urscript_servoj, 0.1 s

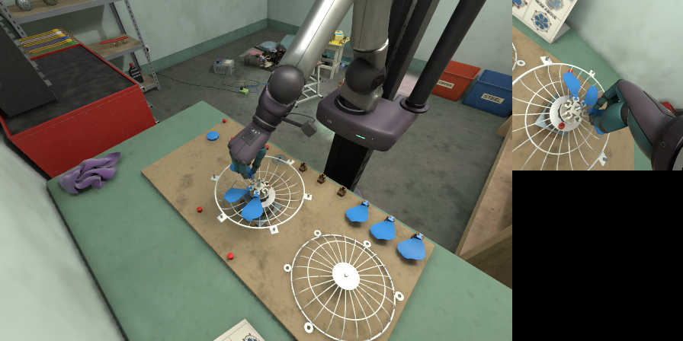R joints 17 17 15 114 -38 14 31, 539 -39 160, 0 -11 -99, 100 -5 1, 4, tips 15 31 124, 16 56 126, 7 44 66, -10 42 59, -21 41 53. Torso joints 668. Base. Camera 795 263 626, -45 -48 -76, -70 71 -3
servoj([0.2999, 0.3009, 0.2607, 1.9982, -0.6588, 0.2383, 0.5355])
rq_move(244)
set_thumb([0.015, 0.031, 0.124])
set_index([0.016, 0.056, 0.126])
set_middle([0.007, 0.044, 0.066])
set_ring([-0.010, 0.042, 0.059])
set_little([-0.021, 0.041, 0.053])
set_torso([0.668])
set_base([0.000, 0.000, 0.0000])

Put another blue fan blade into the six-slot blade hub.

servoj([0.2625, 0.3018, 0.2279, 2.0016, -0.7001, 0.2348, 0.5579])
rq_move(255)
set_thumb([0.015, 0.037, 0.123])
set_index([0.017, 0.051, 0.124])
set_middle([0.006, 0.044, 0.065])
set_little([-0.021, 0.041, 0.052])
set_base([0.000, 0.000, 0.0002])
